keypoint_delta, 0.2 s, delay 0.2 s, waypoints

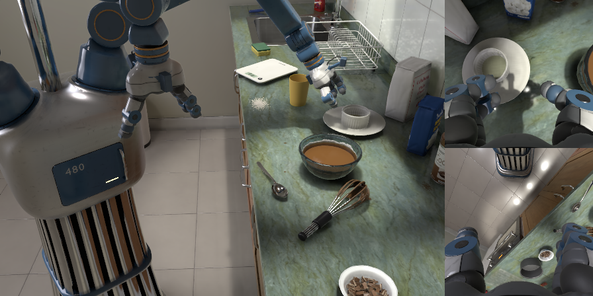R -130 388 724, 0 100 0, 80 0 59, 115, tips 0 -72 116, 15 70 117, -15 70 117. L 332 593 1209, 53 82 -21, -36 0 -93, 57, tips 0 41 112, 15 -40 113, -15 -38 112. Camera 720, -1 54 84, 100 3 0

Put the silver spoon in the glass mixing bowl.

R500500500500500500500500500 L474491476488509516482509474t500489496i500512496m500512497
